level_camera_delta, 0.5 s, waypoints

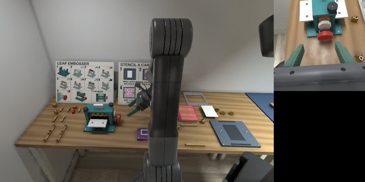R -38 559 648, -71 71 3, 4 0 100, 70. Base. Camera 693, 0 56 83, 100 0 0

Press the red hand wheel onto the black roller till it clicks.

done
